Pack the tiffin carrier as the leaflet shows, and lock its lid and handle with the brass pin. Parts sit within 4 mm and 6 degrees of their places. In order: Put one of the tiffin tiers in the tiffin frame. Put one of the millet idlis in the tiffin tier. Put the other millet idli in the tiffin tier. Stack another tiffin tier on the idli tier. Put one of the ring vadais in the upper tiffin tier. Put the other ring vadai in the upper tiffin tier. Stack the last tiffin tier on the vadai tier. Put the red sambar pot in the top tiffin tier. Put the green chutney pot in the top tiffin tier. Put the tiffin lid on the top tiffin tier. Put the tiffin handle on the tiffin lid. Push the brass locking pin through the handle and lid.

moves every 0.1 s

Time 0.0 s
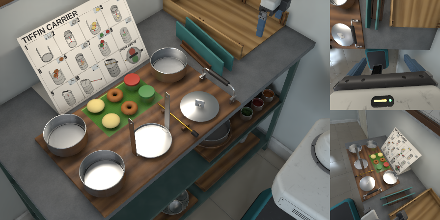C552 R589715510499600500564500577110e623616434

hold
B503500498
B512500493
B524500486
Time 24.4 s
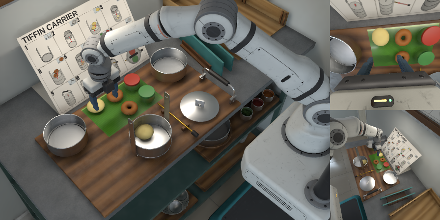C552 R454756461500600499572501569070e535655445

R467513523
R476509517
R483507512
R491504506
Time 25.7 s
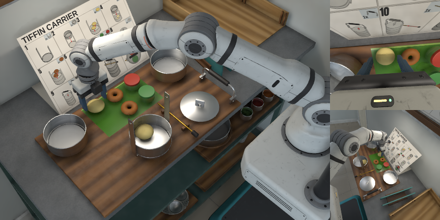C552 R442768469499600499572501569070e525673450

R501516500
R500508500
hold
R500500500
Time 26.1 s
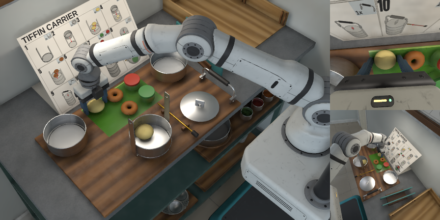C552 R442773469499600499572501569070e525676450

R500500500500500500481
hold
hold
hold
hold
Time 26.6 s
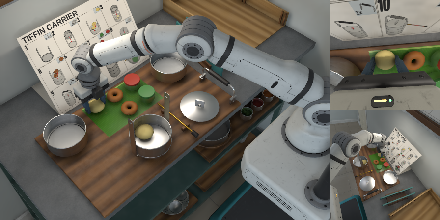C552 R442773469499600499572501569052e524676450

hold
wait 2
R500489500
R501478500
R502468498
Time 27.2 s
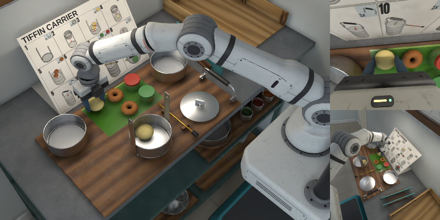C552 R442769469499600499572501569052e525674450

R506465496
R514461489
R524459482
R534463474
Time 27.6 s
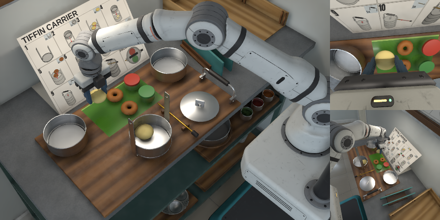C552 R447754466499600499572501569052e532660447

R539469470
R543478466
R546485465
R548492463
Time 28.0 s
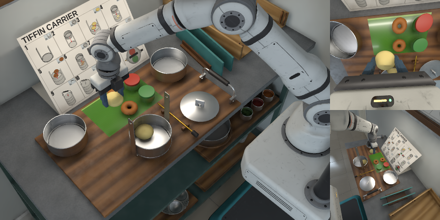C552 R462745455499600500572501569052e545642440

R548496464
R548499464
R547501464
R544501466
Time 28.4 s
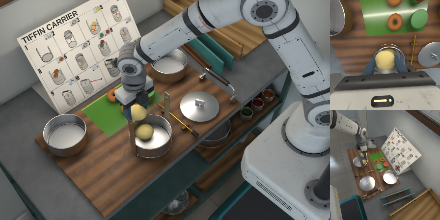C552 R484744438499600500572501569052e559630433

R539501470
R530501478
R521501485
R510501492
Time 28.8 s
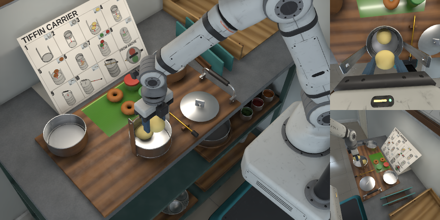C552 R496745430499600500572501569052e567625429

R504500497
hold
hold
hold
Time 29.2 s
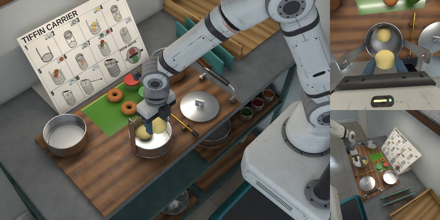C552 R498745428499600500572501569052e567625428

R500509500
R500519500
R500532500
R499538500
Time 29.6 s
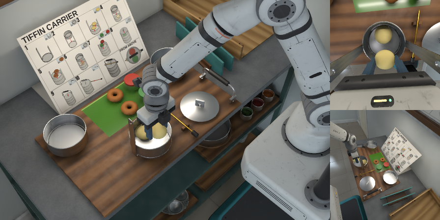C552 R498754428500600500572501569052e563627428

R500540500
R500537500
R501528500
R500518499
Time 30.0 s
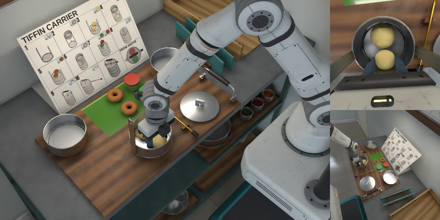C552 R498767428500600500572500569052e554634428

R500509499
R500504500500500500510
hold
hold
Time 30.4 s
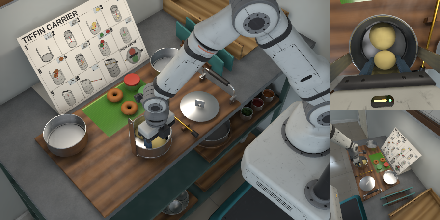C552 R498769428500600500572500569062e552635428

R500500500
hold
hold
R500489500
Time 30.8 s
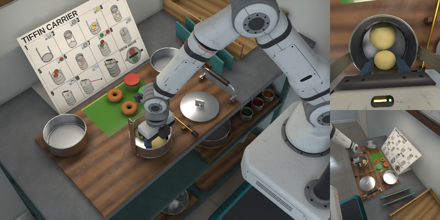C552 R498769428500600500572500569062e552635428

R500477500
R500462500500499500500
R500454500500497500463
R498449501500491500500
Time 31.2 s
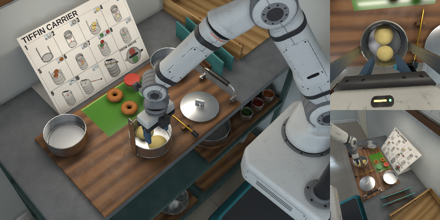C552 R497753428499600500570501571062e560629428

R497449503500485500500
R494452505500481500500
R491455507500480500500
R486459511500480499500
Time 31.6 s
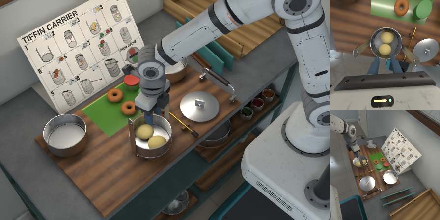C552 R495737430499600499552501585033e570623429

R481463515500479499500
R474472519500479500500
R468480521500479500500
R462489517500480500500
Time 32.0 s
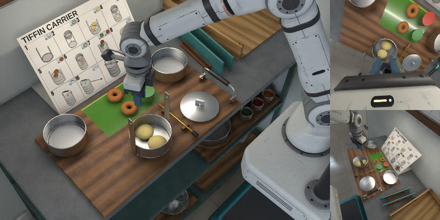C552 R484723438500600499522501598025e568625431

R457496509500480500500
R456503500501479500500
R456507494501479500500
R457510488500479501500
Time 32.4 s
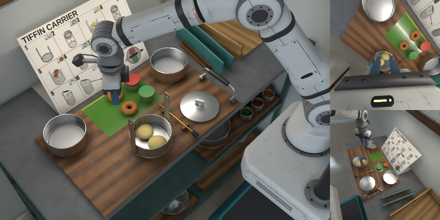C552 R466725437500600500493500600025e554633432

R459512485500480501500
R461515482500480501500
R462517481500479501500
R462520481500479501500
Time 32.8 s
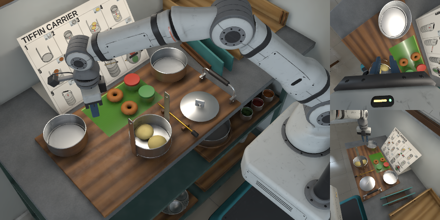C552 R450731430500600499464500593025e541645430

R465522483500479500500
R468528485500480500500
R472532486500480501500
R479535489500482501500
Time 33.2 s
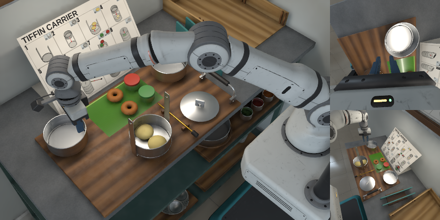C552 R438742424500600500440500580025e529661427

R486534493500485501500
R493529497500490500500
R497521498
R499511499
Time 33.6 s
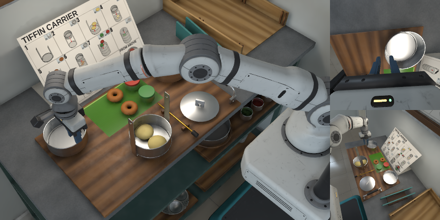C552 R435753423500600500431500572025e524670426

hold
hold
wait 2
R500507500
R500515500
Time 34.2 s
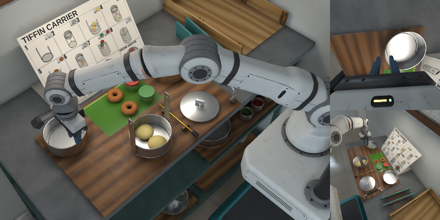C552 R435754423500600500431500572025e524671426

R500524500
R500526500
R501525500
R500520500
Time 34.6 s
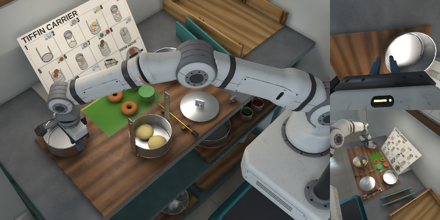C552 R435764423500600500431500572025e522675426

R500514500
R500509500
R500504500
hold
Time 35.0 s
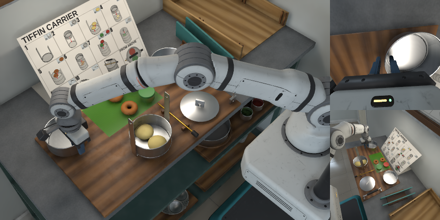C552 R435768423500600500431500572025e521677426

hold
R500499500500499500475
hold
R500500500
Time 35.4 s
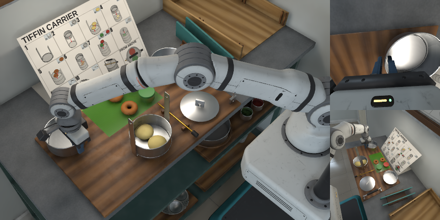C552 R435768423500600500430500572011e521677426

hold
hold
hold
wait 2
R501490500
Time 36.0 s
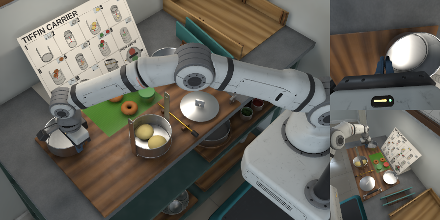C552 R435768423500600500430500572004e521677426

R502478500
R506463500
R513455499
R521450499
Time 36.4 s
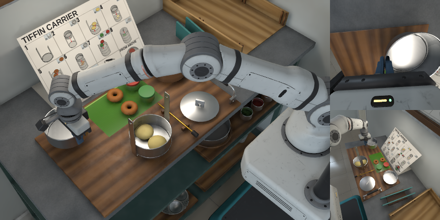C552 R438754423500600499430500572004e525668426

R528448499
R532449499
R534450498
R537453498
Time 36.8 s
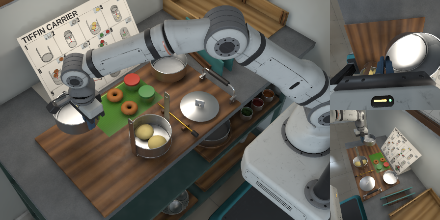C552 R451734422499600499430500572004e537649426

R540455499
R544460499
R548465498
R553475498
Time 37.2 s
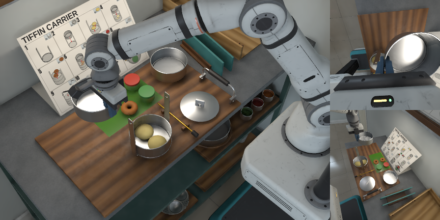C552 R469719422499600499430500572004e555633426

R555484498
R552493498
R547498498
R537500499
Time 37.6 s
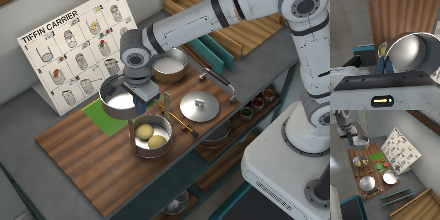C552 R487717421500600499430500572004e573622426

R526500500
R513500500
hold
hold
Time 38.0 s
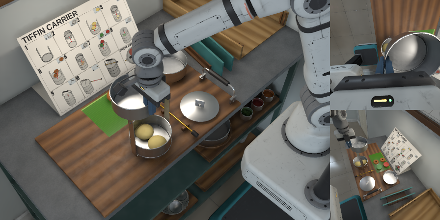C552 R494717421500600499430500572004e578620426

hold
hold
R510499501
R519500501
R524501502
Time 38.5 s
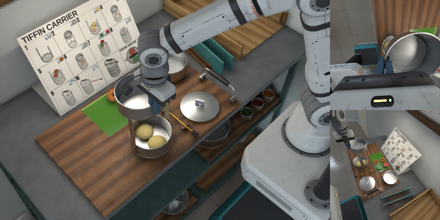C552 R497717421500600499430500572004e581619426

R522504502
R514510501
R507516501
R502522500
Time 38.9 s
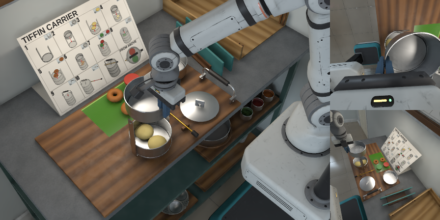C552 R504721422500600499430500572004e585618426

R501527500
R500534500
R500542500
R499545500
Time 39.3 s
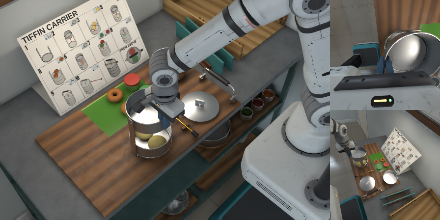C552 R504737422500600500430501572004e577620426

R500544500
R501536500
R501528500
R500517500
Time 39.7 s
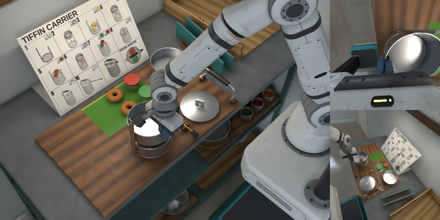C552 R504751422500600500430500572004e568625426

R500511500
R500507500
R500506500
R500504500
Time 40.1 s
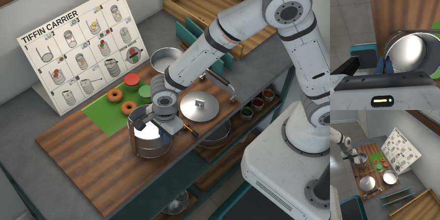C552 R504754422500600500430500572004e565626425

hold
hold
hold
hold
R500500500500500500514
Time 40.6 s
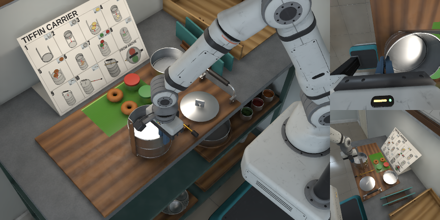C552 R504754422500600500430500572004e565626425

hold
hold
hold
R500494500
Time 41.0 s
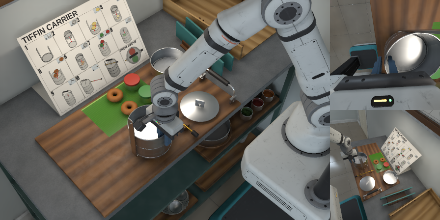C552 R504754422500600500430500572018e565626425

R500485500
R500472501500501500500
R500462501500503500500
R498459504500508500540
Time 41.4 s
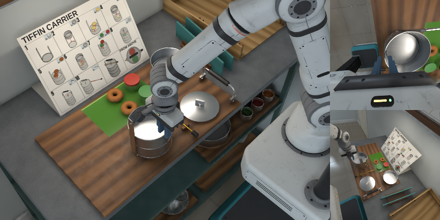C552 R504745422500600500432500573018e571623426

R495464509500514500540
R490473515500518500540
R486480519500520500540
R485486522500520500537
